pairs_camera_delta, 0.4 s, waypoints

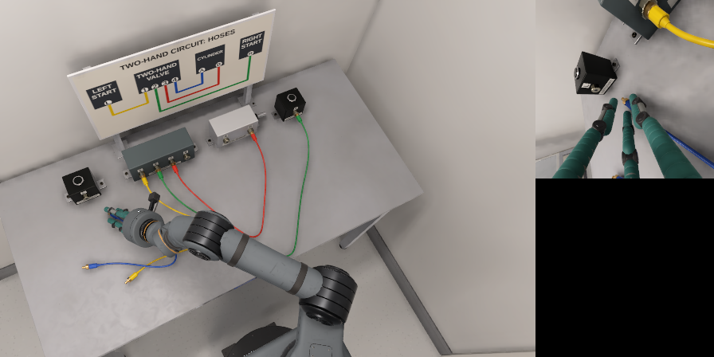R -468 108 1320, -73 -16 66, 67 -36 65, 28. Camera 1326, 11 -39 -91

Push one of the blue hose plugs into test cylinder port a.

position x=-2 y=+0 z=+4 rotation rx=+0.0 ry=-0.1 rz=+0.0
